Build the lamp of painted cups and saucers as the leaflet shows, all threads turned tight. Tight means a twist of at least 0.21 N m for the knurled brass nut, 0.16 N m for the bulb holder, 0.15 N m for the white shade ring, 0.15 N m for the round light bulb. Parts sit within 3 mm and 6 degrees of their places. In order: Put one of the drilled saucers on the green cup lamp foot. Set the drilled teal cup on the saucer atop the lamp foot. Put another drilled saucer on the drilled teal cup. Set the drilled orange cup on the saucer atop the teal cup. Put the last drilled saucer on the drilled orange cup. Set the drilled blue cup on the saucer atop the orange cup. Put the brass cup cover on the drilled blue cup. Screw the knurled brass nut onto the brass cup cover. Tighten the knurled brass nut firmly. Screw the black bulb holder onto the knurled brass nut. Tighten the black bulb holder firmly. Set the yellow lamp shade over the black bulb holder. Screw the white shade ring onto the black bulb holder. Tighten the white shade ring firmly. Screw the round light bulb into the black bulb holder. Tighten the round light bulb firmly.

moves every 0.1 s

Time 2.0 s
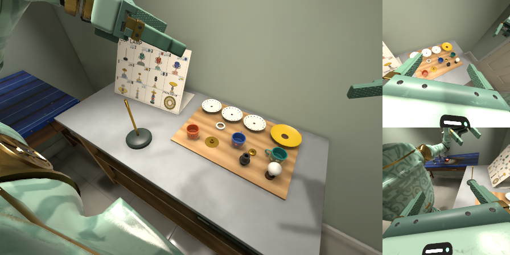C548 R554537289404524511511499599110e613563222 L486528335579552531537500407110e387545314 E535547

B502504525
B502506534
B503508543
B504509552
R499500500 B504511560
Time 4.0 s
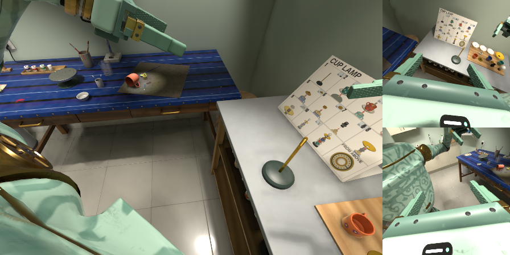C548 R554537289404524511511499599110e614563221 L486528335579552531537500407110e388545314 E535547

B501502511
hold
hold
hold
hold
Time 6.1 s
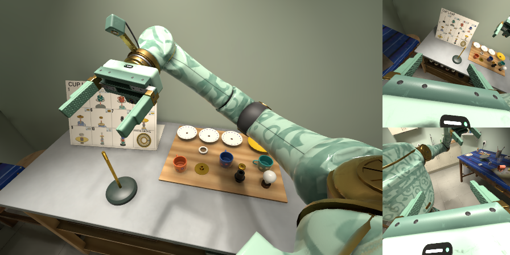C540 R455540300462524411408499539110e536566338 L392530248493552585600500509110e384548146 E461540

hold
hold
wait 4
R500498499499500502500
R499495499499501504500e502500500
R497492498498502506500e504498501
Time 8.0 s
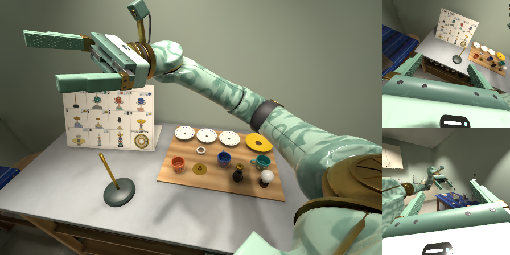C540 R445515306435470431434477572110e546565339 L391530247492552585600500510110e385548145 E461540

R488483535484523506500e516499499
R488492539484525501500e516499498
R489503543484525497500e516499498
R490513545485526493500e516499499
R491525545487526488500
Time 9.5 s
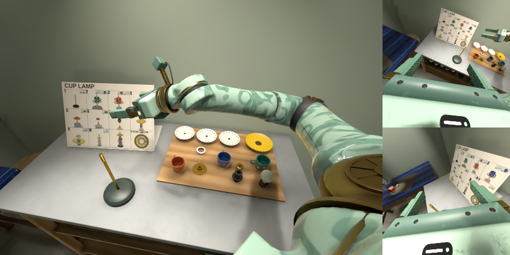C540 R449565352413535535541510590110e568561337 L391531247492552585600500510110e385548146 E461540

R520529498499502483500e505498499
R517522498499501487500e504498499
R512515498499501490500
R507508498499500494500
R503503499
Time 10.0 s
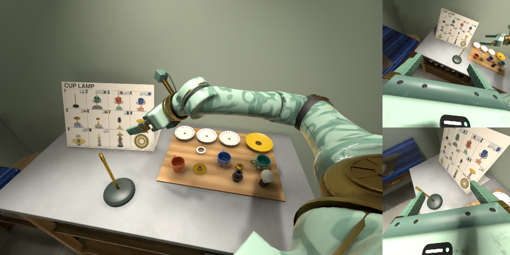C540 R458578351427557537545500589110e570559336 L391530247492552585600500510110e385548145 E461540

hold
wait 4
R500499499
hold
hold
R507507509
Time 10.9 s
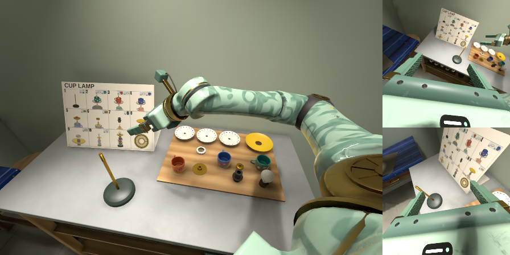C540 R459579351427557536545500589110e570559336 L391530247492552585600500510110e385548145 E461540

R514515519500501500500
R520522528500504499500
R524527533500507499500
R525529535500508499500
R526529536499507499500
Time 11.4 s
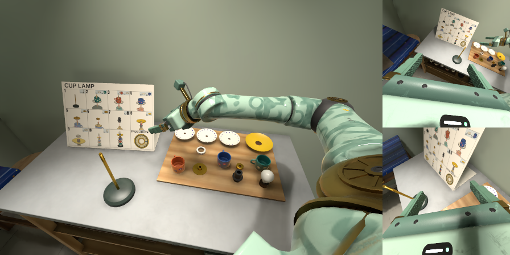C540 R470593368432559543553500585110e579559332 L391530247492552585600500510110e385548145 E461540

R526528536499507499500
R526528535500508498500
R526529535500508498500
R526529536499508499500
R525530535499508499500
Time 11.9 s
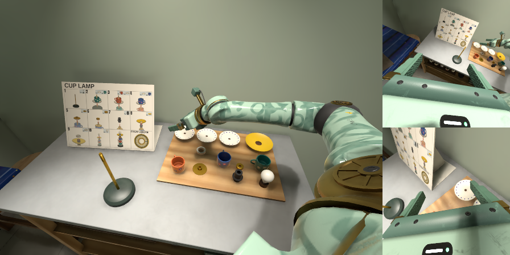C540 R484609389440561551565500576110e582560330 L391530247492552585600500510110e385548145 E461540

R523531534499508499500
R516535532499508499500
R508537529500508499500
R501532520500506499500
R496523512
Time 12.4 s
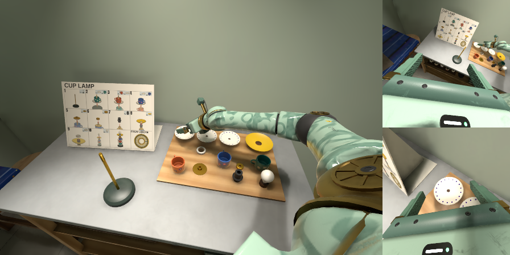C540 R490626402447563557573500568110e575568331 L392530247492552585600500510110e385547145 E461540

R496512505500502500500
hold
hold
hold
R497509503
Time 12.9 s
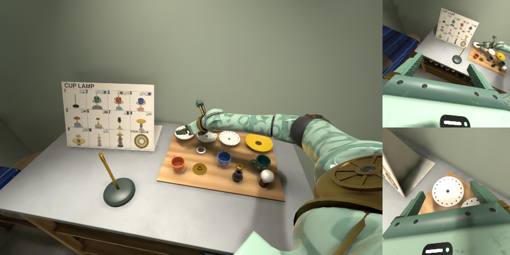C540 R489630404448563558575500567110e572570331 L391530247492552585600500510110e385548145 E461540

R493520506
R491524508
R493522508
R495516506
R496510504
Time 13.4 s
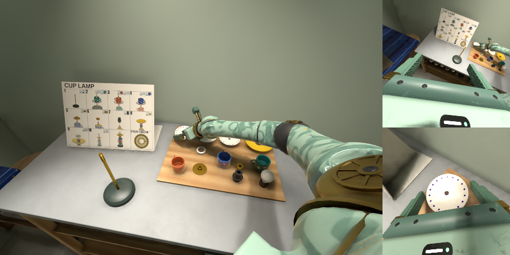C540 R485641408448563558574500567110e563576332 L392530247492552585600500510110e385547145 E461540

R498505502
hold
R501500500
R501500500500500500460
R500500500500500500460
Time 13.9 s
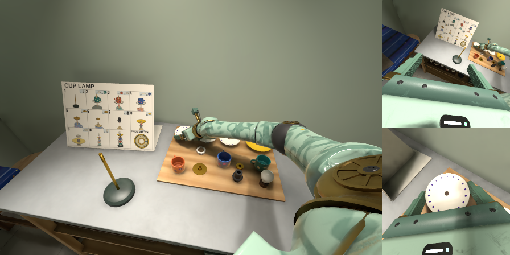C540 R485642408448563558574500567099e562576332 L391530247492552585600500510110e385547145 E461540

R500499500500500500460
R500499500500500500490
R501499500500500500490
R500499499500500500490
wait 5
R500486499
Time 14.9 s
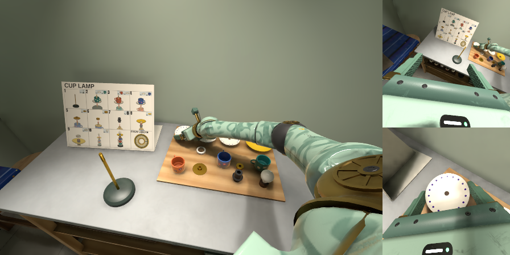C540 R485642408448563558574500567098e562576332 L391530247492552585600500510110e385548145 E461540

R498471497
R492464488
R483464477
R476467469
R472471464e500503498
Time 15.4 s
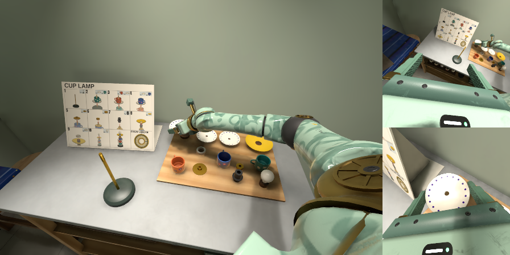C540 R480626401449563558575500566098e568572332 L391530247492552585600500510110e385548145 E461540

R471473462e496505499
R471473462500499500500e491504501
R470473462
R470473462
R470474462
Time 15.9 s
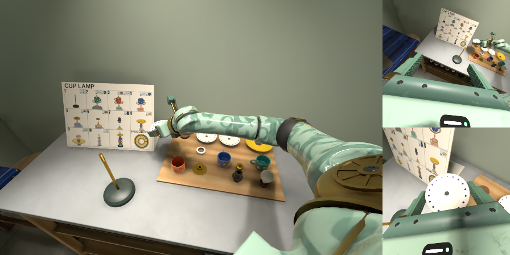C540 R463610379448563558574500567098e562574333 L391531247492552585600500510110e385548145 E461540

R470474462
R470473462499500500500
R471473462
R471473462
R470474462
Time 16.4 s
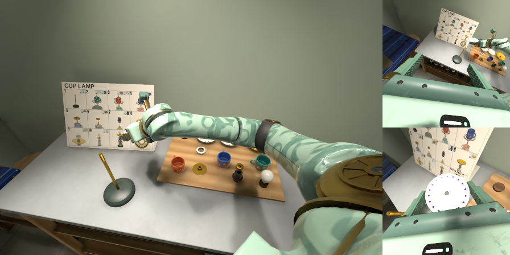C540 R447595358448563558574500567098e546577334 L391531247492552585600500510110e385548145 E461540

R470476461
R470480460
R469488459
R470497461500499500500
R479508473
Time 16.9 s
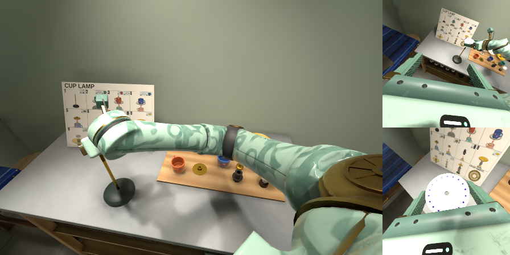C540 R430587336448563557574500567098e522579329 L391531247492552585600500510110e385548145 E461540

R490514487
R497510495
R500504498
hold
hold
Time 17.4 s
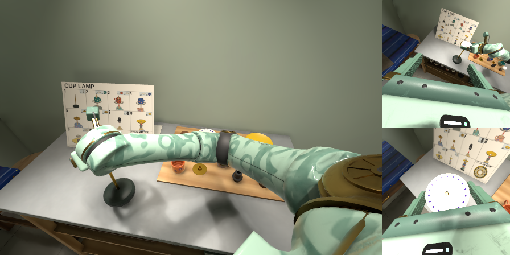C540 R427591332448563557574500568098e519581327 L391531247492552585600500510110e385548145 E461540

R499501501
R498502501
R499503500
R500503499
R500504499
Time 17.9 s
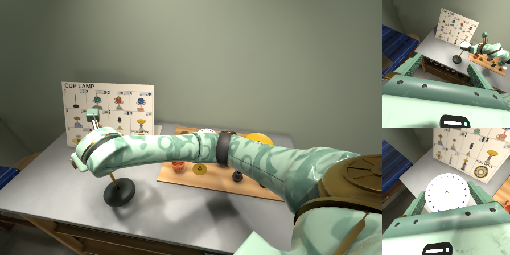C540 R427592333448563557574500568098e519581327 L391531247492552585600500510110e385548145 E461540

R500505500
hold
hold
hold
R501515499
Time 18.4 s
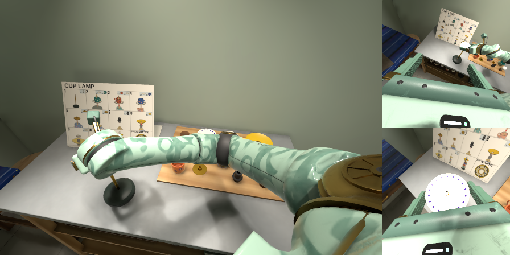C540 R427594333448563557574500568098e520582327 L391531247492552585600500510110e385548145 E461540

R501531500
R500539501
R500541500
R501543500
R501543500
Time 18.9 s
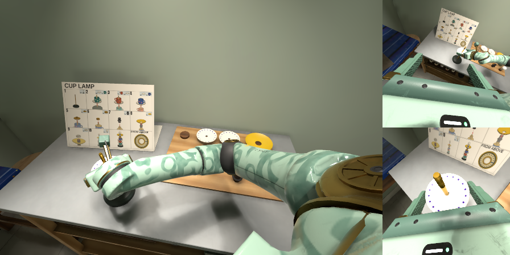C540 R427615333448563557574500567098e524587324 L391531247492552585600500510110e385548146 E461540

R501543500
R501542500
R500539500
R500533500
R501523500
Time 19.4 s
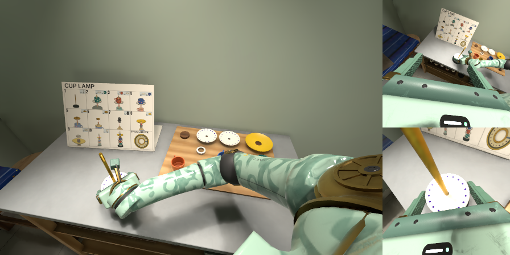C540 R427637332448563557574500568098e525593320 L391531247492552585600500510110e385548145 E461540

R501513500
R500506500
hold
hold
hold
R500501500500500500511
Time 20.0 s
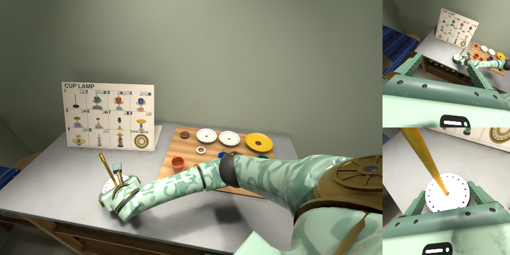C540 R427641332447563557574500568098e525593319 L391531247492552585600500510110e385548145 E461540

hold
hold
R500499500
hold
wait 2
R506489493499501500500
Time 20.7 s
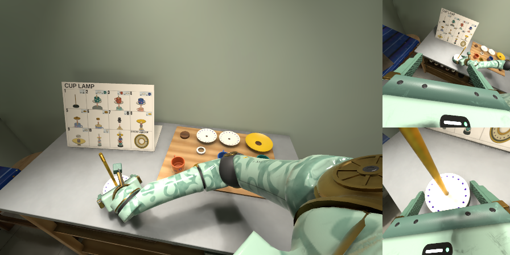C540 R427641332447563557574500568109e525593319 L391531247492552585600500510110e385548145 E461540

R514478486497503501500
R524472483490510505500
R532471484482517509468
R541477493479520511500
R547485503479522510500
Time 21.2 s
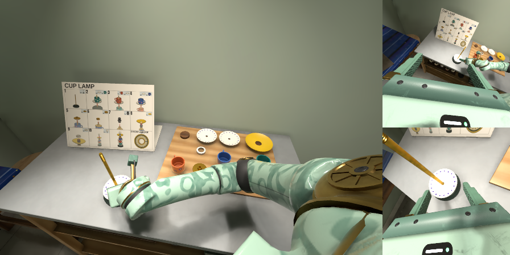C540 R441628326452570552585523547077e537598318 L391531247492552585600500510110e385548146 E461540

R550491509480523509500
R551494512480523509500
R551495514481524509500
R551495514481525508500
R551495513481526507500
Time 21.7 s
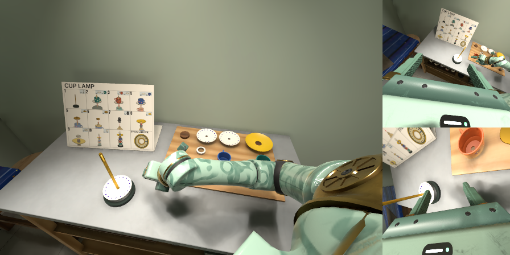C540 R469624332460581543588547494077e561597316 L391531247492552585600500510110e385548145 E461540

R552495513482526506500
R552495513483526506500
R551495513483527505500
R551495513484527504500
R551495514484528504500
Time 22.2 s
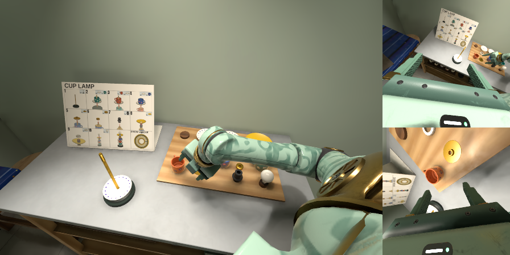C540 R497621340470590533565544439077e585583316 L391531247492552585600500510110e385548145 E461540

R552495513484529503500
R551494513485528502500e536445499
R546494512488526502500e528451495
R540495511489524501500e521476487
R542495511489525500500e517501478
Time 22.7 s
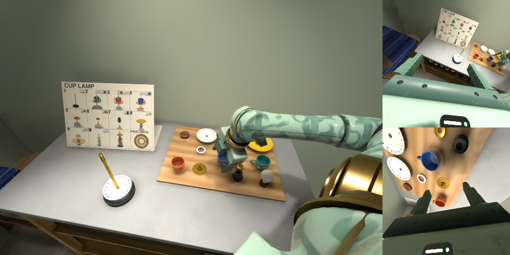C540 R523618347480595522523527406077e602560313 L391530247492552585600500510110e385548145 E461540

R548494512489528500500e515510473
R552494513489530499500
R552495513489530498500
R552496514490530497500
R552497514490531497500
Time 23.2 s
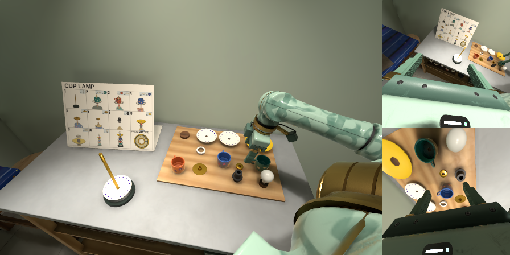C540 R550616354490599511470507405077e609564300 L391531247492552585600500510110e385548146 E461540

R547507512491531496500
R539522510492531495500
R527529507494526495500
R514528503496517496500
R505519500498509498500
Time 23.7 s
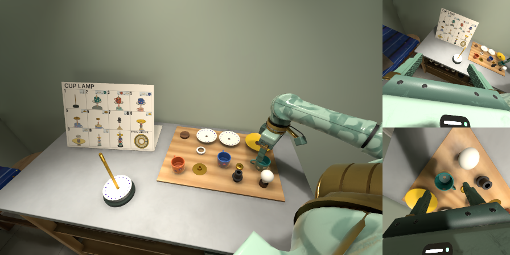C540 R567626358500600500428500430077e609562301 L391531247492552585600500510110e385548145 E461540

R501508499
hold
hold
hold
R502508501500501500500
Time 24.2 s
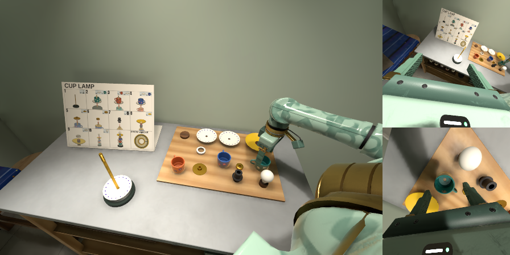C540 R568629358500600499426500433077e609562301 L391531247492552585600500510110e385548146 E461540

R504516501
R504518501
R502517500
R500513500
R500508500
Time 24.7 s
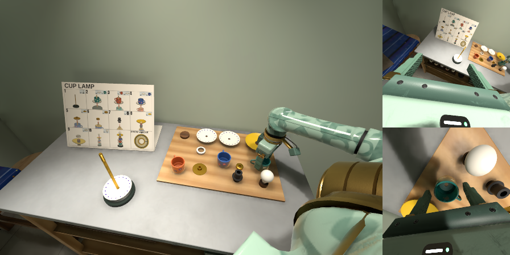C540 R569637358500600499426500433077e608564302 L391531247492552585600500510110e385548145 E461540

R500504500
hold
hold
R500499500500500500460
R500500500500500500460
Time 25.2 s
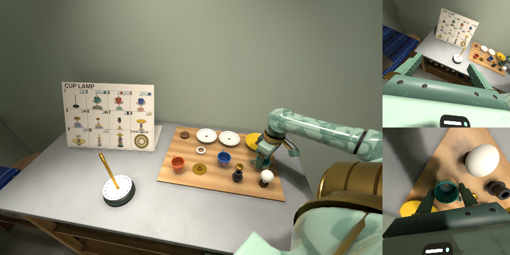C540 R569638359500600499426500433055e608564302 L391531247492552585600500510110e385548146 E461540

R500500500500500500460
R500500500500500500490
R500500500500500500490
R500500500500500500490
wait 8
R500490500
R500479500
R500471499
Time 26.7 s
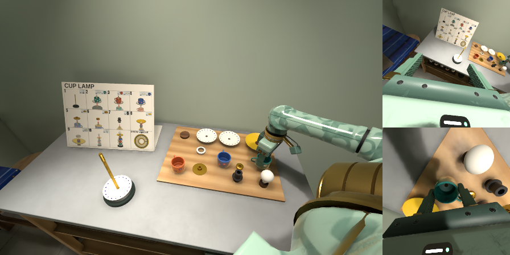C540 R569634359500600499426500433055e609563301 L391531247492552585600500510110e385548145 E461540

R499468499500497500500
R498479502500482499500
R496493504500465499500
R495499505500458500500
R495500505500457500500e496505505
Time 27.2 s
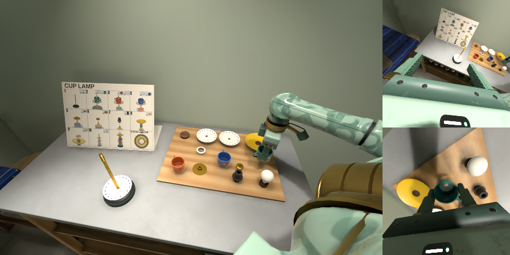C540 R567625360501600499462500408055e609561302 L391531247492552585600500510110e385548145 E461540

R495499504500457500500e496504505
R495499504500457500500e496503505
R496499505500457500500e496503505
R496502505501460500500e496504504
R497514503501475500500e496507502
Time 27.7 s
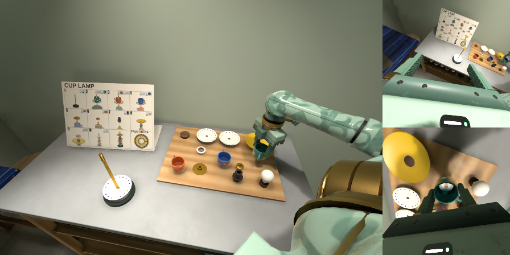C540 R564625363501600499541499409055e606563305 L392530247492552585600500510110e385547145 E461540

R499526501e495511501
R501527500e495512500
R501522500e496511499
R500514500e497508499
R500508499
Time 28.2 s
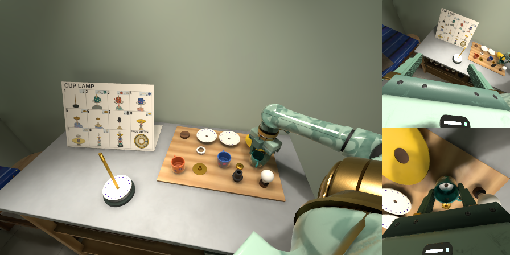C540 R564637363501600499547499412055e604568305 L392530247492552585600500510110e385547145 E461540

R500503499500500500500
R500501500500500500517
hold
R501501500500500500500
hold
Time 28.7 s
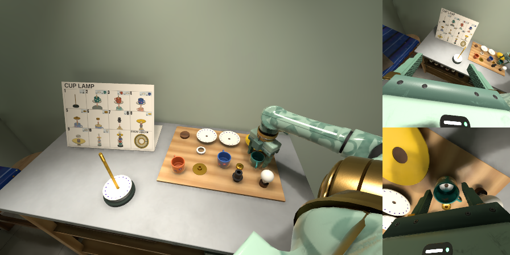C540 R564639363500600499548499412072e604569305 L391530247492552585600500510110e385548145 E461540

R500499499501500499500
R501499500504500493500
R502499501507500486500
R501499501509500483500
R502498501509500483500e494494512
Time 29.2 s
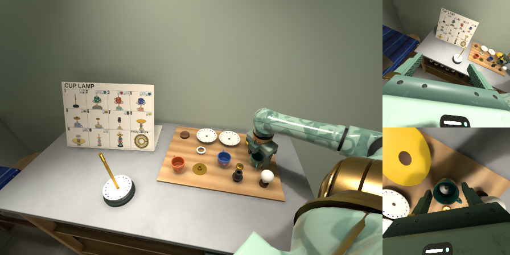C540 R565639363518598509548499412072e603565308 L391530247492552585600500510110e385548145 E461540

R503498501509500483500
R503499500509500483500
R502499500509500483500
R502499500509500483500
R502498501509500483500
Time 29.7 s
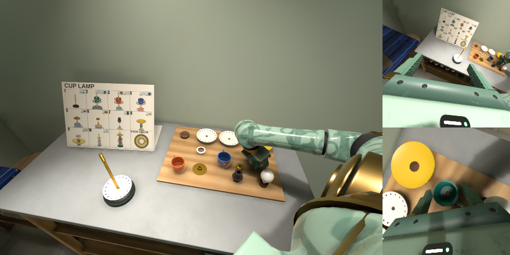C540 R566638364548584525548499412072e598570313 L391531247492552585600500510110e385548145 E461540

R502498501509500483500
R502498501509500483500
R502498500509500484460
R501498500505500490460
R500499500502500497460
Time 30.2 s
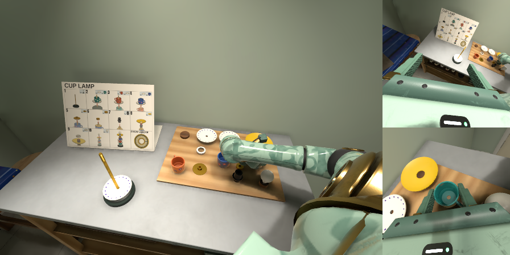C540 R566637364568563536548499412055e590581312 L391531247492552585600500510110e385548145 E461540

R500500500501500500490
R500500499500500500490
R500500499499500500490
hold
R501500500500500500500
